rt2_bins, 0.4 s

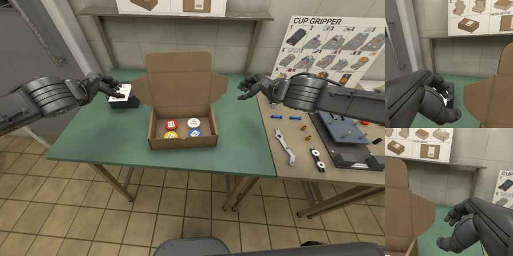R 546 -199 1023, 34 53 -78, 93 -28 22, 31, tips 13 18 105, 18 61 106, 4 61 105, -11 62 102, -23 64 92. L 564 198 1037, 38 -55 -75, -90 -40 -17, 30, tips 13 -18 105, 18 -61 106, 3 -61 105, -11 -62 103, -23 -64 92. Base. Camera 129 -6 1358, 63 -5 -77, -7 -100 0

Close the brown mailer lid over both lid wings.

0 147 134 139 148 132 98 158 128 128 128 128 128 128 128 128 128 128 128 128 128 128 128 133 127 129 124 128 136 159 128 128 128 128 128 128 128 128 128 128 128 128 128 128 128 128 128 128
